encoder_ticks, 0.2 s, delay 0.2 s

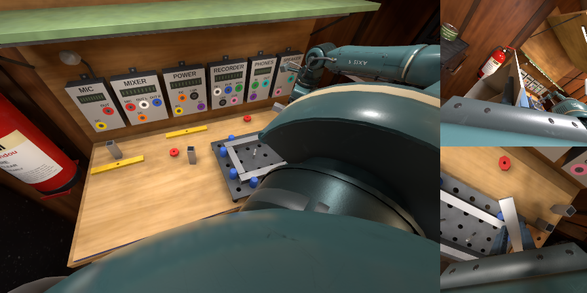R joints 74 116 -89 98 -86 65 -31, 242 -645 154, 17 -7 -98, 20 -97 11, 25. L joints 49 124 -77 88 26 83 99, 294 539 409, 70 -71 -1, -62 -62 48, 3. Torso joints 464. Base. Head -49 48. Camera 81 -59 550, 44 -50 -74, -75 -66 0
2894,3366,1030,3159,1071,2787,1699,25,2609,3459,1172,3046,2341,2997,3171,3,464,0,0,2048,1494,2596

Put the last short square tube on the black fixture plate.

2890,3408,1070,3211,1079,2861,1856,0,2611,3458,1170,3046,2348,3000,3173,0,463,0,0,2048,1495,2596
